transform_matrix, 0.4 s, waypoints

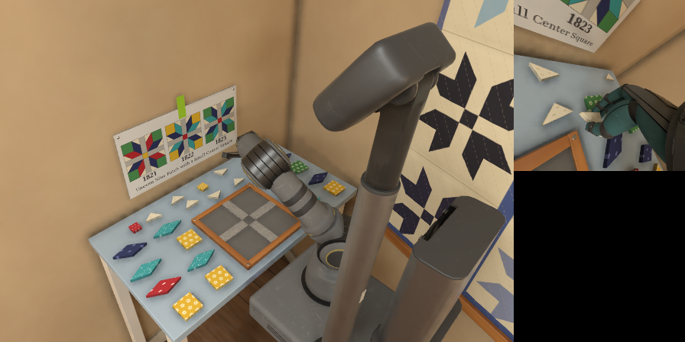R 515 -153 871, 0 1 -100, 54 -84 -1, 17, tips 13 23 105, 18 52 106, 3 54 105. Base. Camera -220 557 1691, 55 -55 -63, -70 -72 1
matrix: 0.840 0.543 -0.002 0.515 0.543 -0.839 0.008 -0.153 0.003 -0.007 -1.000 0.871; gripper: 0.017; thumb: 0.013 0.023 0.105; index: 0.018 0.052 0.106; middle: 0.003 0.054 0.105
base: 0.000 0.000 0.000

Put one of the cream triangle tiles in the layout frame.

matrix: 0.995 0.095 -0.006 0.477 0.095 -0.995 0.006 -0.134 -0.005 -0.006 -1.000 0.871; gripper: 0.002; thumb: 0.013 0.032 0.103; index: 0.017 0.045 0.104; middle: 0.004 0.051 0.104
